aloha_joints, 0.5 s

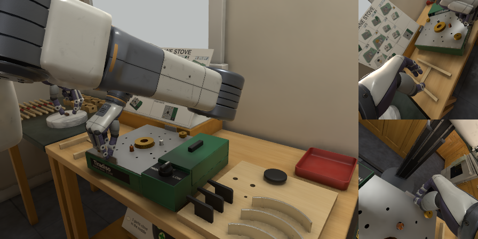R joints 65 29 -81 102 104 -94 -93, 362 -63 865, 0 0 -100, -97 23 0, 0, tips 15 43 123, 16 55 126, 7 45 62, -10 43 56, -22 41 51. L joints 93 66 -105 122 78 -42 10, 470 187 932, 0 0 -100, -64 77 0, 24, tips 15 -27 124, 24 -67 126, 6 -67 125, -10 -41 66, -21 -39 59. Torso joints 690. Base. Camera -119 -509 1186, 85 40 -34, 41 -91 -3
[1.620, 1.150, -1.841, 2.131, 1.363, -0.731, 0.171, 0.25, 0.015, -0.027, 0.124, 0.024, -0.067, 0.126, 0.006, -0.067, 0.125, -0.010, -0.041, 0.066, -0.021, -0.039, 0.059, 1.126, 0.501, -1.410, 1.787, 1.824, -1.640, -1.624, 0.00, 0.015, 0.043, 0.123, 0.016, 0.055, 0.126, 0.007, 0.045, 0.062, -0.010, 0.043, 0.056, -0.022, 0.041, 0.051, 0.690, 0.000, 0.000, 0.000]

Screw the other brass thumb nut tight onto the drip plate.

[1.620, 1.149, -1.841, 2.130, 1.364, -0.731, 0.170, 0.25, 0.015, -0.027, 0.124, 0.024, -0.067, 0.125, 0.006, -0.067, 0.125, -0.010, -0.041, 0.066, -0.021, -0.040, 0.059, 1.155, 0.500, -1.376, 1.808, 1.859, -1.647, -1.552, 0.22, 0.015, 0.021, 0.124, 0.015, 0.074, 0.125, 0.007, 0.044, 0.067, -0.010, 0.041, 0.061, -0.022, 0.040, 0.055, 0.690, 0.000, 0.000, 0.000]
